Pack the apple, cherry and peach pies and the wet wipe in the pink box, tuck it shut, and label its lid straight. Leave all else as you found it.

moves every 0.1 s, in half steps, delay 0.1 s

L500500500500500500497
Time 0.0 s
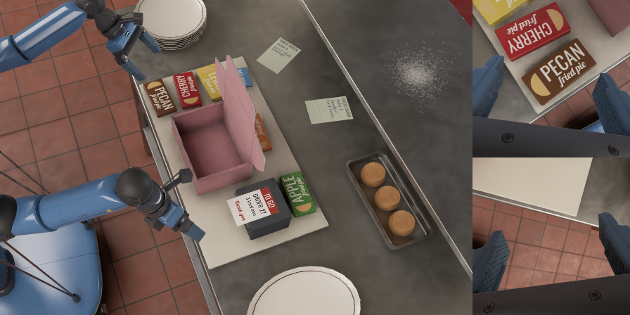C560 R482795375540591504570472435094e384770367 L450797497559579482466504406094e346772475

R488508505507494505500 L485502492497508500500
R472522514515484511497 L462506480493520501495
R460530519520478514500 L445508471490528501500
R456528520522478516496 L443504468487530498500
R456522520522478513500 L444500467486530496500
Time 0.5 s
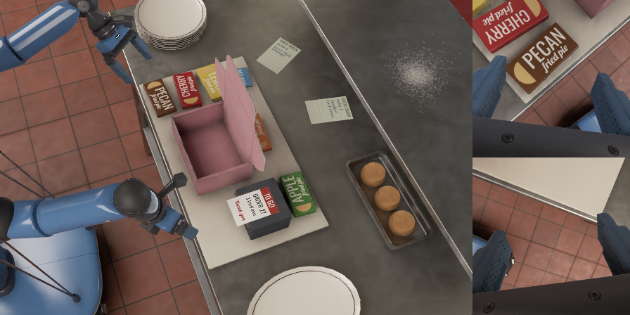C560 R476800379531593519580485441090e382771366 L442799493555578469452499412089e343773474

R457516521525476510500 L448496468488530495495
R459512523526476509500 L451492468489530491500
R459508523528478508497 L451490468488528489500
R459502520528478505500 L451488468488528489500
R460496519528478502500 L452484470490526485496
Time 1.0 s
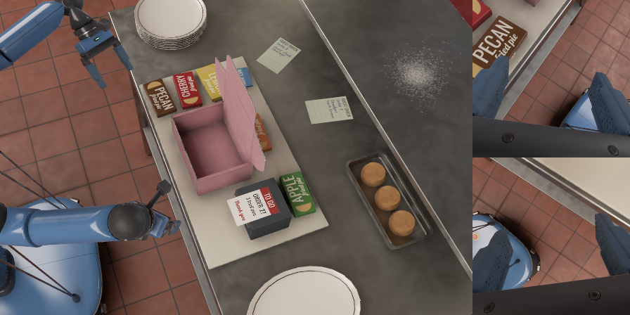C560 R464804385516587546591505459087e378772364 L428797484549569446429495429084e336773470

R462492520527480500500 L454482471490526485500
R463490519528482499497 L455478473488526484500
R464486516530482498500 L467484481491518487500
R464482516531482496500 L488494492
R467478513530482495500 L497498497500502500500
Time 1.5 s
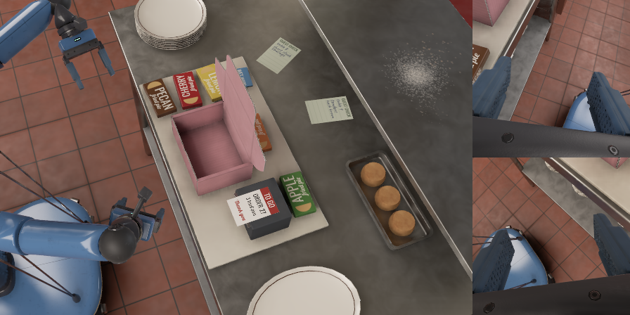C560 R454801389506571570597512479084e373773363 L417792477545557431416500445080e331773467

R468476512530484492497
R470474511530486489500
R468470506530486489500
R471468504529488488500 L500500500
R473468502531488486500
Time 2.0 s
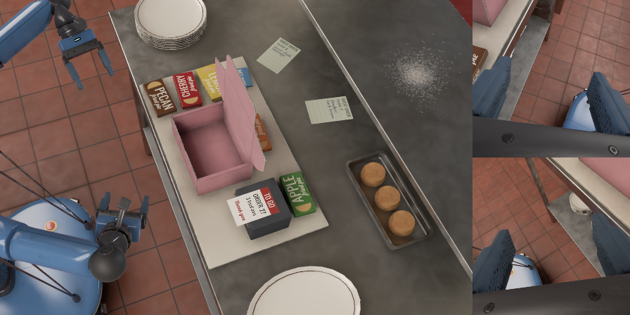C560 R445793392500548588600506496081e369773363 L417792477544557431416500446080e331773466

R480476502522492489500
R492488499
R497496500503500500500
R500500500
hold
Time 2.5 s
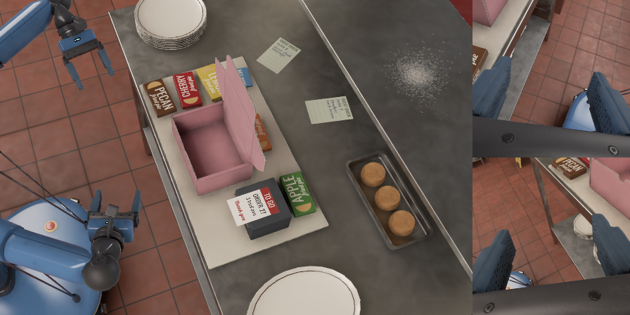C560 R442789392499536593600500501081e367773363 L417792477544557431416500446080e331773467

B501500500
B505498501
B511496503
B516495505
B520493506
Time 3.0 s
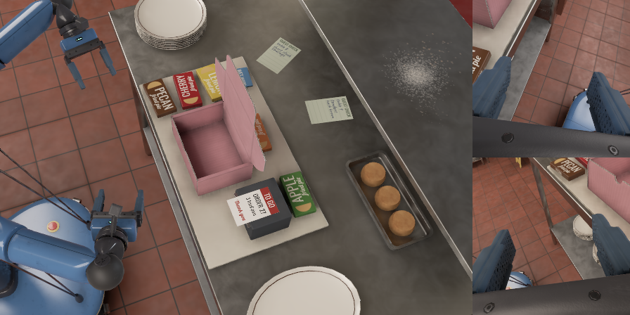C560 R445789393499536593600500502081e370773363 L419792478545557432416500445080e333773466

B525491507
B529490508
B532490509
B535489509
B537488510
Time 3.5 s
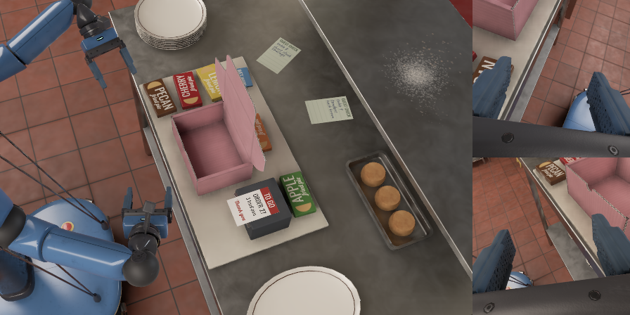C560 R464789395495536593600500505081e391773364 L436792480547557433418500442080e351773466

B538487511
B539487511
B540487511
B540487511
B538487510
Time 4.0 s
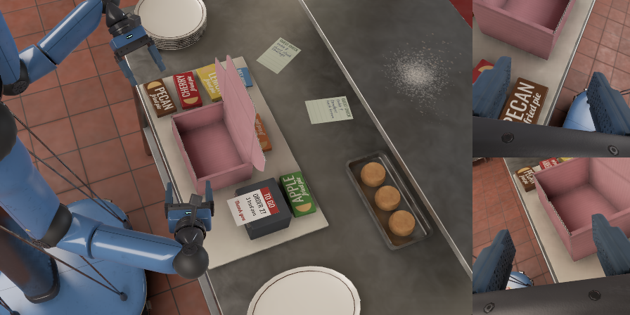C560 R488789400491536593600500509081e415773365 L456792483550557435421500439080e371773465

B535488510
B533489509
B530491508
B526492507
B522493506
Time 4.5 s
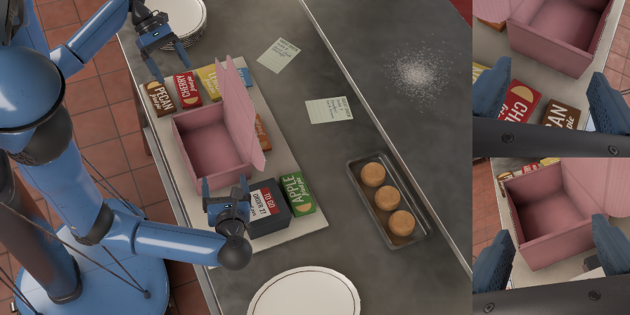C560 R505790404488536593599500512081e432773367 L471792486552558437423500437080e385773466

B518494505
B513495504
B507497502
hold
hold
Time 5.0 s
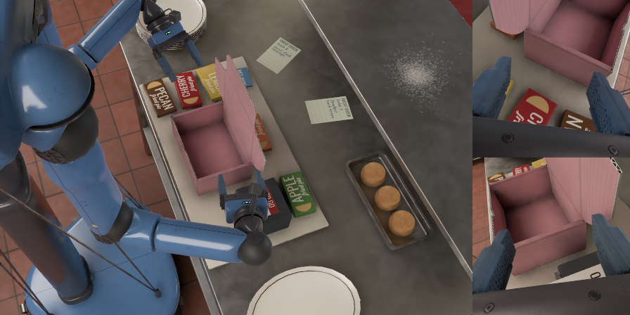C560 R513790406487536592599501514081e442773368 L478792487553558437424500436080e394773466

L496498501
hold
hold
hold
hold
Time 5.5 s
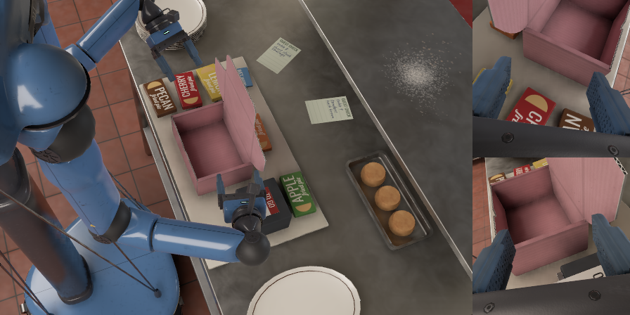C560 R513789406487536592599500514081e442773368 L477792488553557437424500435080e393773466

hold
hold
hold
R537516502487502501492 L495534525503508503493
R575534504476502500500 L492568549507514505500
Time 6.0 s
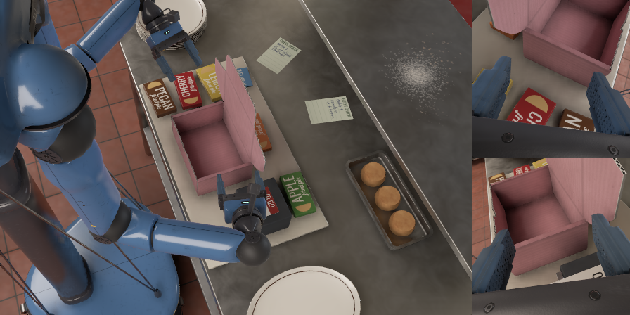C560 R513790406487537592599501513081e442773368 L477793488552558437423500436080e393773466

R590536509475498498500 L495572555508514506500
R591530516476494497500 L495560546508512506500
R588526519480490496500 L495542534507508505500
R582524518483490496500 L495526518504506502500
R580524518486488496500 L495512507
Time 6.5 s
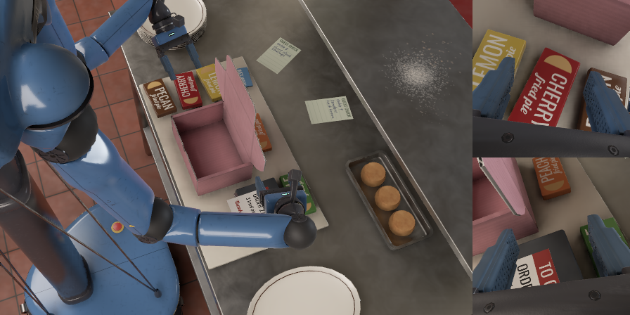C560 R540799411483557581598502519073e470767367 L475810500542563435416500446073e401773475

R578528519489488496500 L497502503
R568536517490488495500 L498500501501500502500
R554540514492490494500 L501500502
R538532510493492495500
R522520504
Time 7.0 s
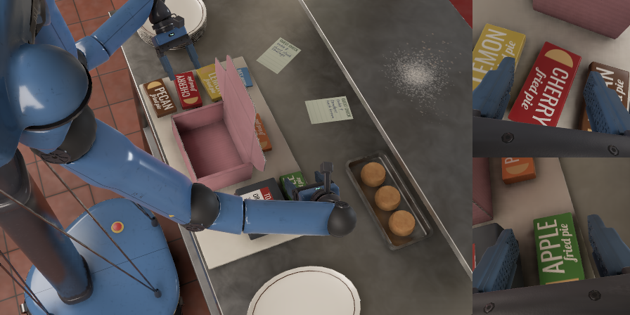C560 R556808415477563574596500529073e489757370 L475810501541564435416500446073e401773476

R508508501499498498500
hold
hold
hold
L504516486500512500500
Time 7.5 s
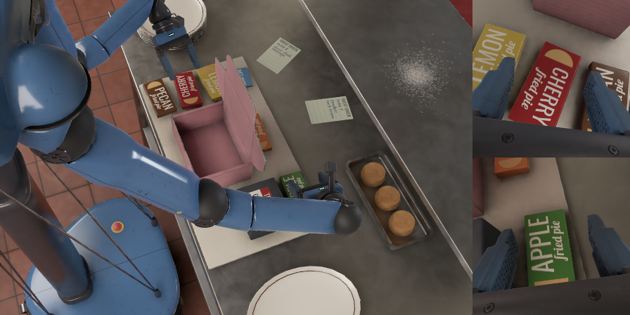C560 R558810415476564573595500531073e494753371 L475810501541564435416500446073e401773476

R498504504497500500500 L507534475500526500500
R485530516488500495500 L509540471500532500500
R470558529479500492500 L508538472500530500500
R468564533482500495500 L506540473500520500500
R477554528489500496500 L504540478500512500500
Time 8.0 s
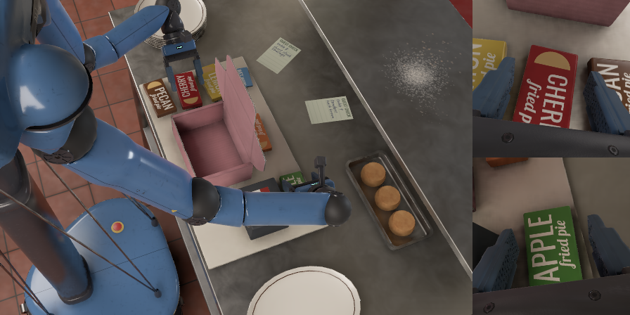C560 R554818419478572566595500531073e489756373 L477819494525564428406500467073e406772479

R489536515 L501528486
R497518503 L502514496
R502504499
hold
R500498500500500500485 L498498501502500499485
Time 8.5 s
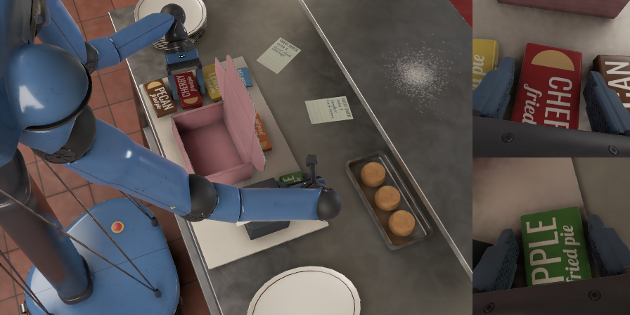C560 R552825422479574564595500531073e488757376 L478825491523564427405500470073e408772480

hold
hold
L499500498
hold
hold
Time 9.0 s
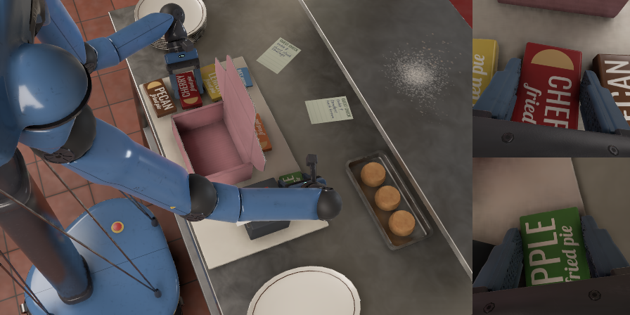C560 R552825422479574564595500531062e488757376 L477824492523564427405501470062e407772480

R500496500500500500496 L500496500
R502472496 L498474501498498501496
R504444489500502500500 L500450503500494500500
R500422482499506498500 L500440494500482500500
R490412477497508497500 L501442483500472500500
R465424467497510500500 L501442480500468500500
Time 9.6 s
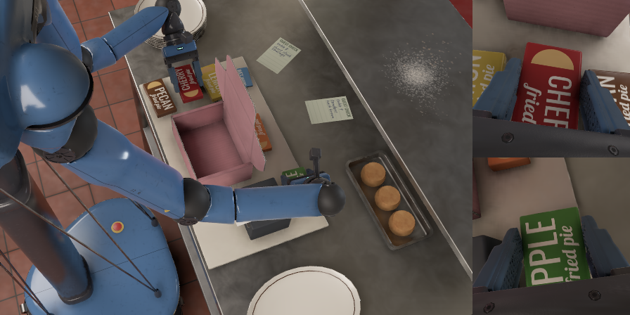C560 R552812419482575563596499528062e484760374 L478814491530565430408500461062e405773477

R440446459498512501500 L501440480499468498500
R422472459498512501500 L501444483499472498500
R412490463500510503500 L500452484499476498500
R406500471501508504500 L499466490499482498500
R403502484501506504500 L500480494499490498500
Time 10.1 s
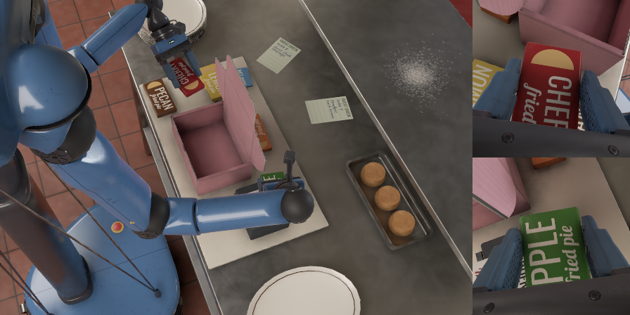C560 R531802408489576564599500517062e458771370 L478799486548564441422500437062e393773466

R405498506 L499490498500496500500
R409492532501498502500
R421488556503492503500
R437486574503488503500 L501500502
R448490583503488500500
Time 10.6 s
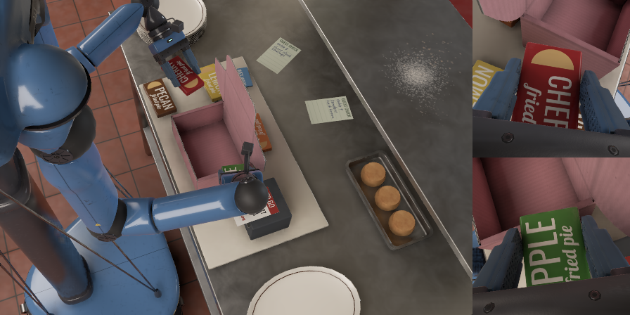C560 R508799419486576564598502520062e439773370 L478798486550564442423500436062e392773465

R452496588504488499500
R454500591504486499500
R459500589503486500500
R464502580502488499500
R470504569502490499500
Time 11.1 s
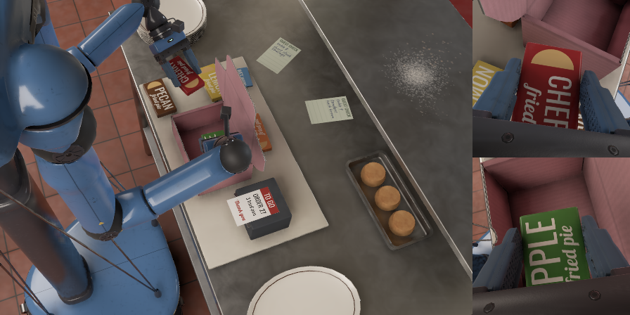C560 R496799442479575563595500532062e439773370 L478798486549564442423500436062e392773465

R478504551502492499500
R488502532502494499500
R495500515
R498500504
hold
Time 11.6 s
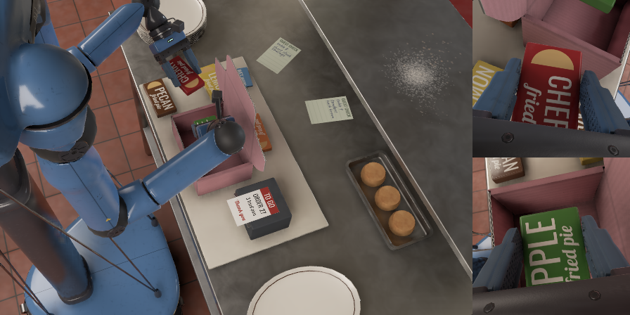C560 R492800450476574562593499536062e440773371 L478798486549564442423500436062e392773465

hold
R497534508
R493568519
R490580522
R490578519500500500500
R493566514
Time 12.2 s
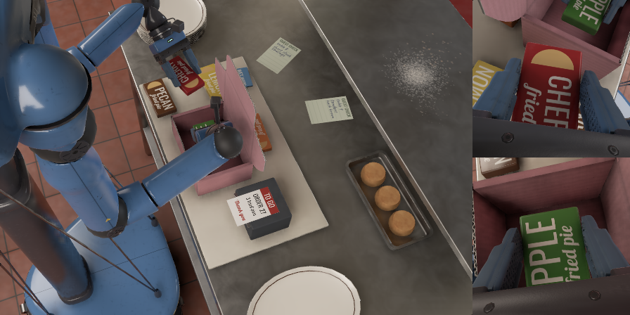C560 R491812453476574562593500536062e439773371 L478798486549564442423500436062e392773465

R498550507
R498530501
R499514498500500500513
R500504500
hold
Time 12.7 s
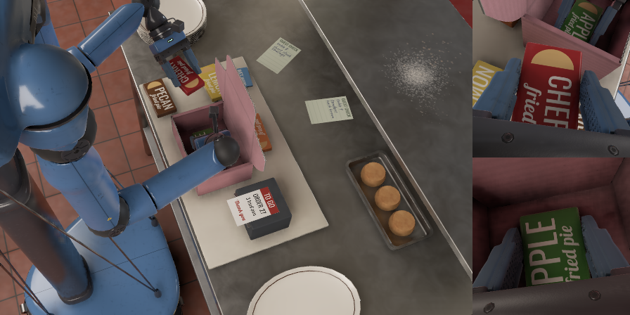C560 R490824455476574563593500536062e440773371 L478798486549564442423500436062e392773465

R500500500
hold
hold
hold
hold
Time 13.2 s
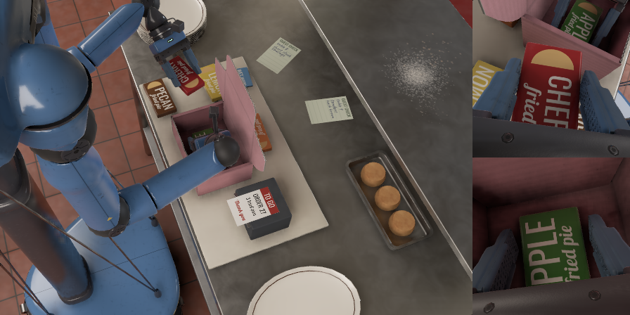C560 R490824455476574563593500536075e440773372 L478798486549564442423500436062e392773465

R502466490
R507434481
R512418474
R514414467500500500497 L502500493
R517418459504502502500 L516500457500506500500
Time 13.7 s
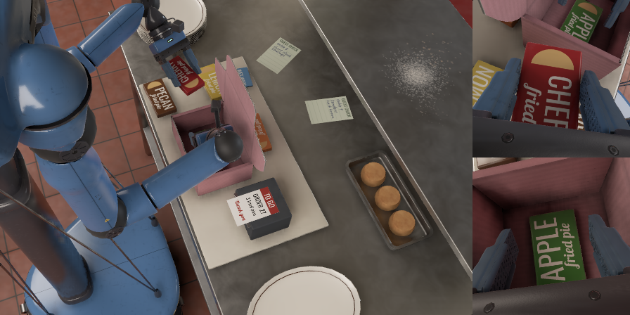C560 R492810451476574563593500536075e439773371 L478798486550564442423500436062e392773465

R522428449508504503500 L531502420500514500500
R529448432517508504492 L538502403500518500500
R535470422524510506483 L538502400500518500500
R537480417528512508500 L538502400499516498500
R538482416528514508492 L538502403499516498500
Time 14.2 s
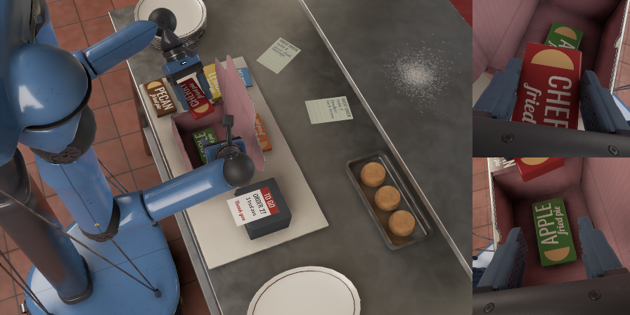C560 R500795431479561576596498528055e436773369 L488799461540565435415500448062e392773467

R538482416528514508500 L538500403498518501500
R537482417528512508494 L537504406498516501500
R535484424524510506500 L532522419499512498500
R530486434521510506497 L527542434499510498500
R520490453515508505500 L519558454
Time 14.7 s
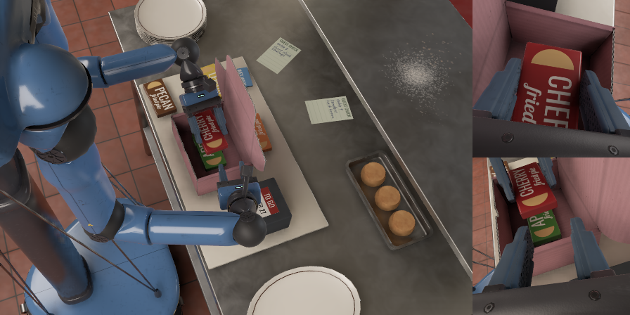C560 R510790410485540591599499516038e440773369 L497805437531564430408500460062e400773470

R512492471508504503500 L510568472
R505496488503502500500 L504562486
L500548494
R500500500500500500500 L500528500
L501512502500500500513
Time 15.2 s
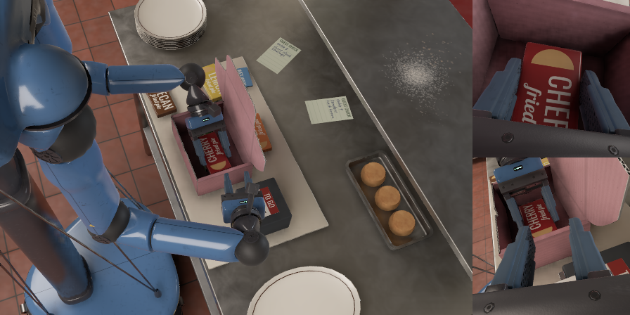C560 R512789406487536592599500514038e441773368 L499819433530564429408500460062e402773469

L501504502
hold
hold
hold
hold
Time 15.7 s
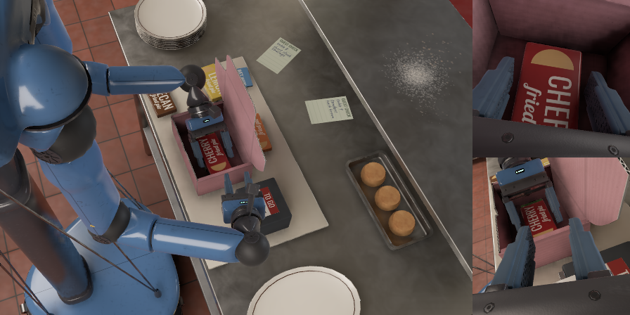C560 R512789406487536592599500514038e441773368 L499820433530564429408500460075e402773469

hold
hold
L495464510
L492428521
L487412530
L482414543500500500503
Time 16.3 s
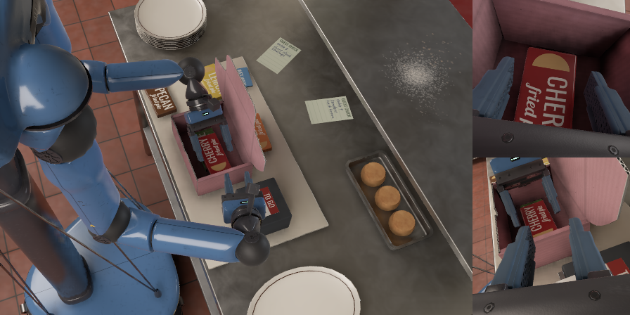C560 R512789406487536592599500514038e441773368 L498812435531564429408500460075e401773470

L473440563497498500500
L466472580493496501500
L463492591491494502500
L462506597493494501500
L465518597496494501500
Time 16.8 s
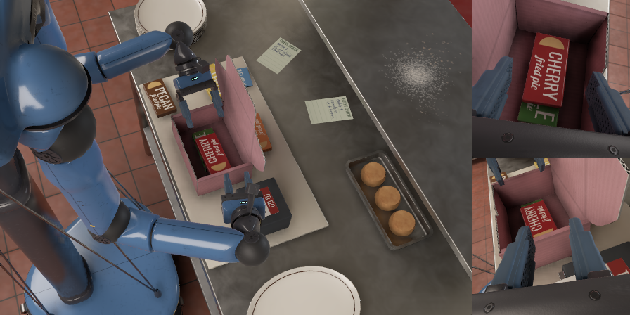C560 R512789406487536592599500514038e441773368 L491798454533561428410498457078e397773469

L475530593496494501500
L502542584497496500500
L532552573
L564542561502500496500
L586528547502504493500
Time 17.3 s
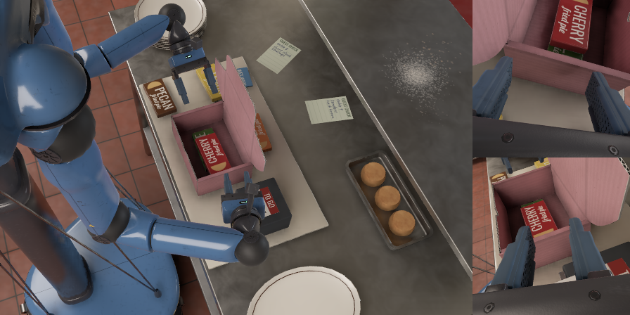C560 R512789406487536592599500514038e441773368 L489807478536558427411497454078e403773474

L597516532502506493500
L600508517500508494500
L593502485497508497500
L582498454495506497500
L561496436493502498500
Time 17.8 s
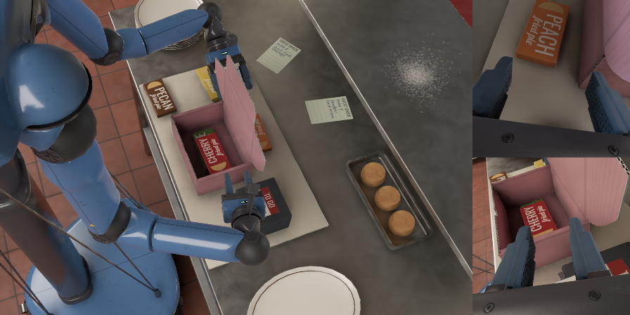C560 R512789406487536592599500514038e441773368 L516812482534555424408501460078e430765488

L539496432493500498500
L522496446493500498500
L512498465494500500500
L505498485
L502500496
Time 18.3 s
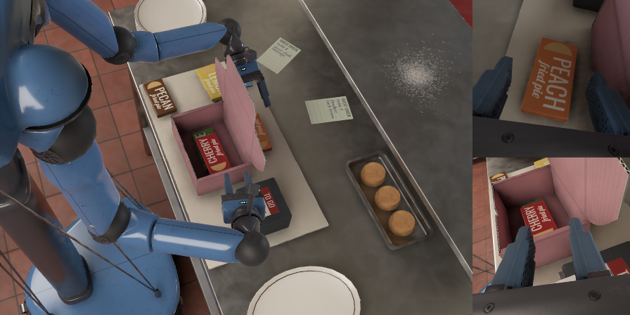C560 R512789406487536592599500514038e441773368 L525811469534550420408500461078e434764485

hold
hold
L502524475500508500500
L506550452500514500500
L509556455500512500500
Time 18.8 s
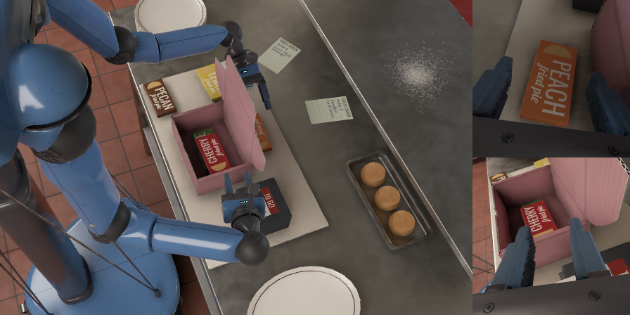C560 R512789406487536592599500514038e441773368 L525813467532550419407500463078e435763485

L506550468500508500500
L504532483
L502514496
L498504501
hold
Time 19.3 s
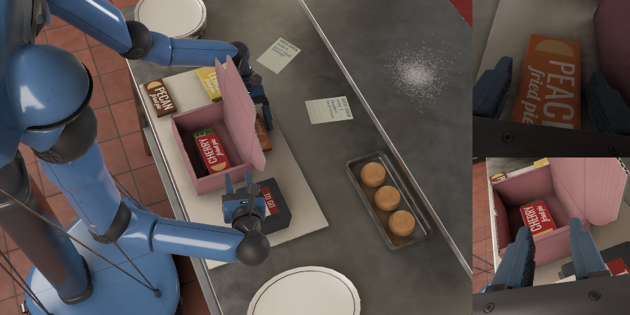C560 R512789406487536592599500514038e441773368 L527824459526549417405500469078e444758485

L497500500500500500480
hold
hold
hold
hold
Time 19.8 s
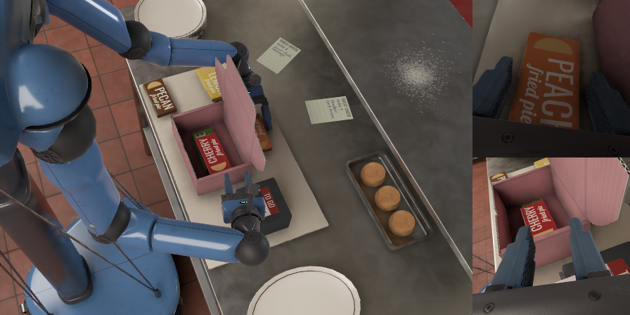C560 R512789406487536592599500514038e441773368 L527824459527549417405500469071e444758485

hold
L498496501501500502500
L495474512503498500500
L492454528503496500495
L481458557504494502500
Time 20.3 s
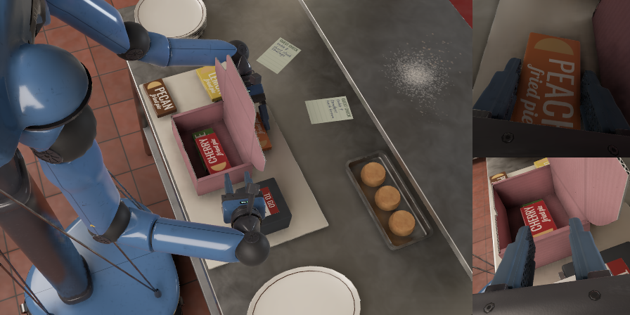C560 R512789406487536592599500514038e441773368 L526822460527550418405500469062e441760485

L469470583505490503500
L458478592507488505500
L451480590505488503500
L443480584505488503500
L435478575504490502500
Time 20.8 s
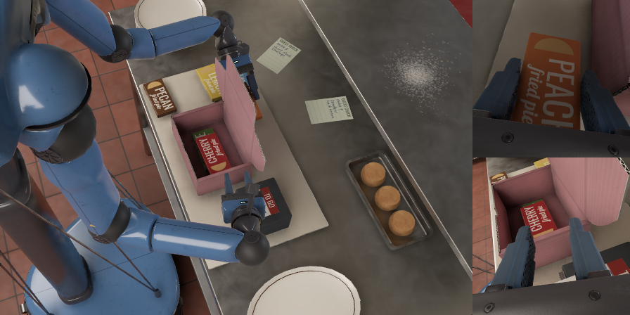C560 R512789406487536592599500514038e441773368 L517814481533556424408500460062e429765488

L423478557503492503500
L413476537503494503500
L407472507501500502500
L409466478
L428458451497504500500
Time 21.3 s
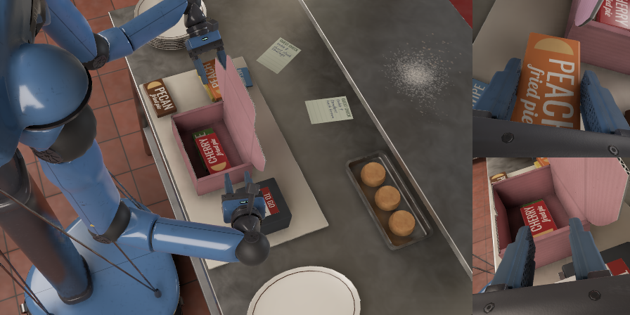C560 R512789406487536592599500514038e441773368 L495807494537559428412499453062e413770484

L452452430494504500500
L485462413
L511476403497504500500
L524488400499504498500
L528496401500504497500
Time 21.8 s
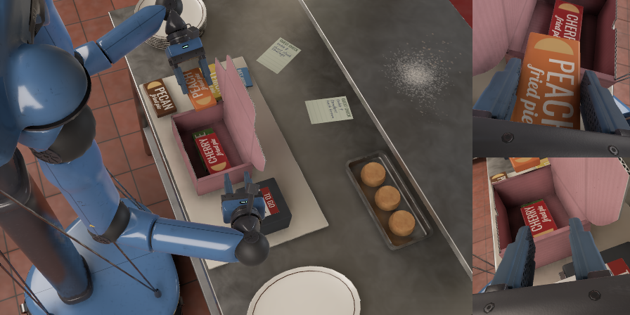C560 R512789406487536592599500514038e441773368 L486797475535558426410498456062e401773472

L529500403502504499500
L530502404503504500500
L527504413503504500500
L522504425502504499500
L516502446
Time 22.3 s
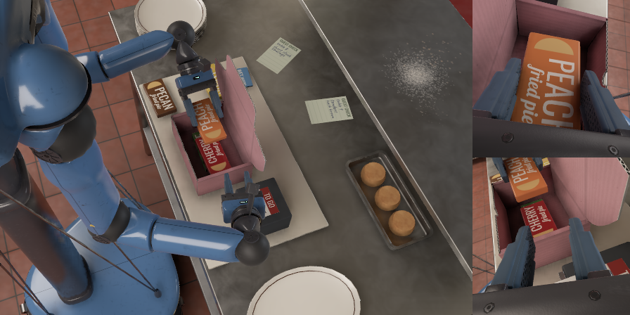C560 R512789406487536592599500514038e441773368 L494798447532560427408499460062e399773470

L512500465
L507500483
hold
hold
L503526495502502499500
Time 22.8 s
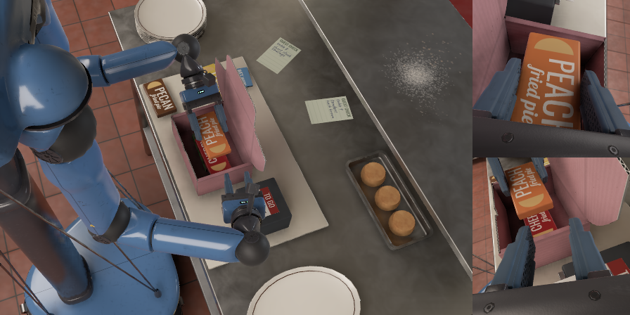C560 R512789406487536592599500514038e441773368 L496798440532560426408500460062e399773470

L507552486
L508560482
L507556486501500502500
L503546492
L500534497
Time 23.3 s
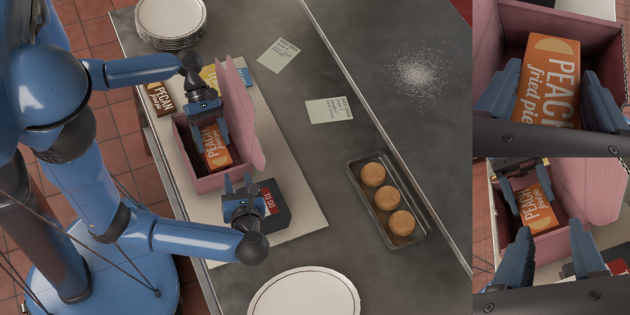C560 R512789406487536592599500514038e441773368 L498811437531560427408500461062e401773470

L500520500
L500510500500500500513
L500506500
hold
hold
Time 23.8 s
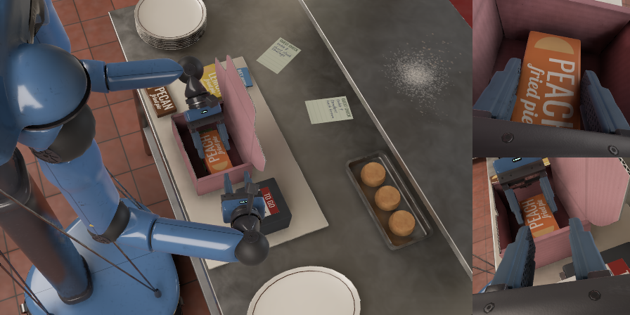C560 R511789406487536592599500514038e441773368 L498815437531560426408500461062e401773470

hold
hold
hold
hold
hold
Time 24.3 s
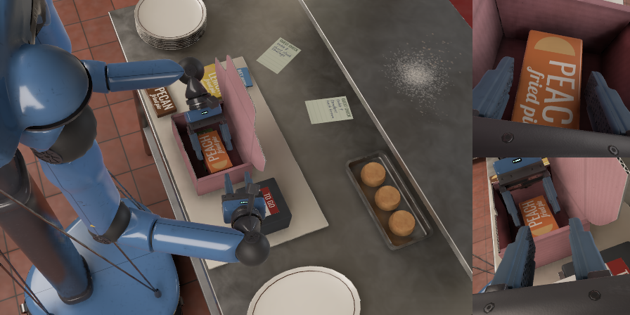C560 R512789406487536592599500514038e441773368 L498815436531560426408500461075e401773470

L495464512
L490428525500500500506
L485414537500498500500
L480420547500492500516
L478454557498482501500
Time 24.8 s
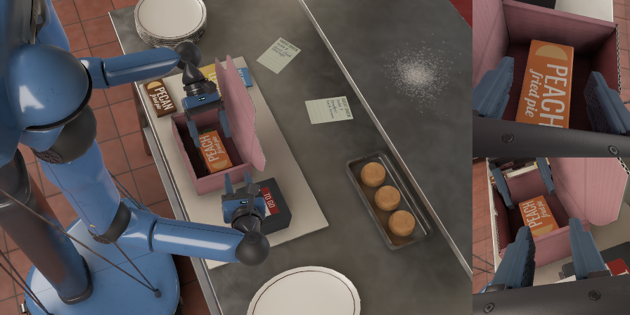C560 R512789406487536592599500514038e441773368 L496803442532560427408500461075e399773470

L479492564496470501500
L477508568496464501500
L476510569497464500500
L477510571498464501500
L480510571498462501500
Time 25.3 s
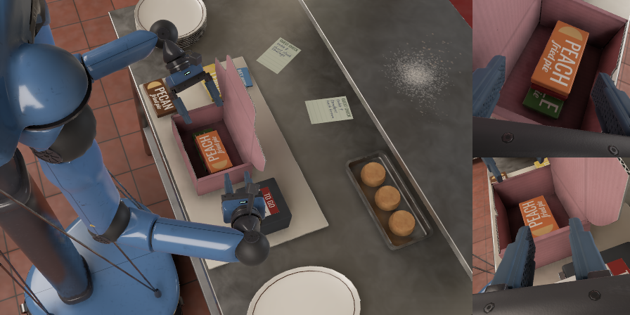C560 R512789406487536592599500514038e441773368 L489799461552559438424498435091e386772464

L487512573498462501500
L495514573498464501500
L512516575500464500500
L528520574502462499500
L538524571503462497500
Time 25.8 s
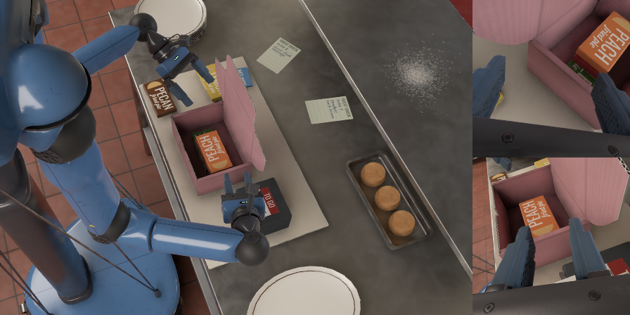C560 R512789406487536592599500514038e441773368 L488802479568558456448497415091e382772459

L542524567504462499500
L543520561504462499500
L543516558503464497500
L540514552503464497500
L538510549502462499500
